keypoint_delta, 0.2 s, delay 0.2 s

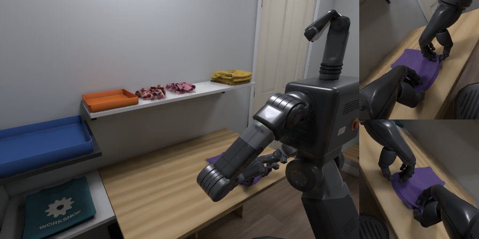R 423 700 938, -11 99 1, -85 -10 52, 15, tips 16 36 121, 21 63 123, 4 69 124, -13 67 121, -28 69 109. L 327 700 870, 5 99 10, 7 10 -99, 18, tips 16 -35 122, 21 -65 124, 4 -71 124, -12 -69 121, -28 -71 109. Base. Camera 1493, -2 35 94, 100 5 0

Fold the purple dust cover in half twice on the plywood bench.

R500505499487500509505501498t500506500i500495500m500494500r500494500l500495500 L500504500499498518501500491t500493499i500506500m500507500r500506500l500506500 B500500500
